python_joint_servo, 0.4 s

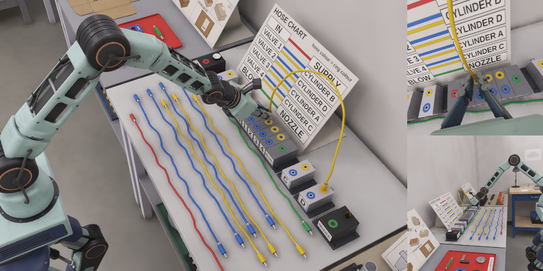R joints -2 42 0 97 10 -5 -9, 753 22 96, 71 1 -70, 1 -100 -1, 12. Torso joints 376. Base. Camera 149 -757 1121, 29 58 -76, 90 -44 0
arm.servo_j([-0.029, 0.739, 0.007, 1.686, 0.178, -0.079, -0.163])
arm.gripper.move(0.012)
torso.move(0.376)
base.move(0.000, 0.000, 0.000)

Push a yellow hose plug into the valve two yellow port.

arm.servo_j([-0.023, 0.754, 0.014, 1.689, 0.175, -0.097, -0.163])
arm.gripper.move(0.000)
